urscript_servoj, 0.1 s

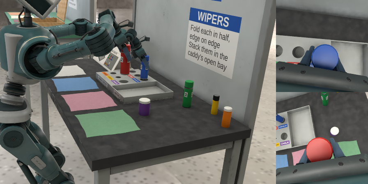R joints 125 53 -97 122 -89 86 -112, 441 -195 1134, 50 0 -87, 0 -100 0, 45. L joints 99 15 -104 55 -94 60 -144, 702 109 991, 50 -6 -87, -13 -99 -1, 45. Torso joints 378. Base. Camera -146 -1536 1500, 41 84 -35, 91 -42 5
servoj([2.1809, 0.9328, -1.6847, 2.1292, -1.5514, 1.5051, -1.9536]) # right
rq_move(150) # right
servoj([1.7193, 0.2677, -1.8213, 0.9676, -1.6419, 1.0442, -2.5054]) # left
rq_move(152) # left
set_torso([0.378])
set_base([0.000, 0.000, 0.0000])

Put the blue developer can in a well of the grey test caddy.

servoj([2.1819, 0.9330, -1.6839, 2.1295, -1.5505, 1.5060, -1.9534]) # right
rq_move(161) # right
servoj([1.7161, 0.2711, -1.8227, 0.9701, -1.6445, 1.0398, -2.5050]) # left
rq_move(163) # left
